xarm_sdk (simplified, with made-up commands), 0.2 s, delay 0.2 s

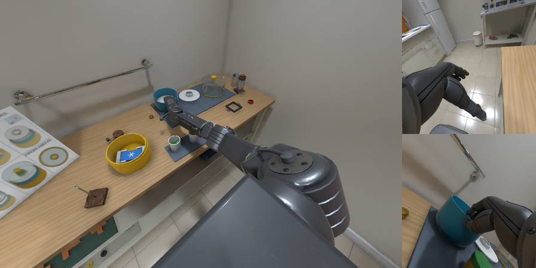R 777 -334 80, 64 -19 -74, 71 -21 67, 0, tips 14 40 102, 19 52 105, 3 48 105, -10 53 102, -23 47 91. L 340 361 151, 36 20 -91, 59 -81 5, 81, tips 13 10 103, 18 -89 104, 3 -90 105, -11 -90 102, -24 -88 86. Base. Head -40 49. Camera 115 -50 589, 50 -43 -75, -64 -77 0
right.set_servo_cartesian([776.5, -334.4, 80.5, 137.7, 0.0, 73.3])
right.set_gripper_position(0)
right.move_thumb(14.3, 39.8, 102.2)
right.move_index(19.4, 51.6, 104.7)
right.move_middle(3.2, 48.2, 105.2)
right.move_ring(-10.4, 53.1, 102.1)
right.move_little(-22.5, 47.4, 91.0)
left.set_servo_cartesian([340.4, 360.6, 151.4, 176.7, -24.3, 37.3])
left.set_gripper_position(850)
left.move_thumb(12.7, 10.4, 103.3)
left.move_index(17.7, -89.0, 104.3)
left.move_middle(3.3, -89.5, 105.3)
left.move_ring(-10.5, -90.1, 102.1)
left.move_little(-23.6, -87.9, 85.7)
base.move(0.0, 0.0, 0.0)
head.move(-40.0, 48.6)

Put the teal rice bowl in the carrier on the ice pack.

right.set_servo_cartesian([776.1, -335.3, 83.0, 137.2, 0.0, 73.3])
right.move_thumb(16.0, 62.4, 88.4)
right.move_index(17.0, 37.0, 98.5)
right.move_middle(3.7, 38.3, 99.4)
right.move_ring(-9.7, 47.2, 99.7)
right.move_little(-22.6, 47.7, 90.7)
left.set_servo_cartesian([339.9, 360.7, 151.5, 176.6, -24.3, 37.4])
left.move_thumb(12.6, 10.3, 103.3)
base.move(0.2, -0.2, 0.0)
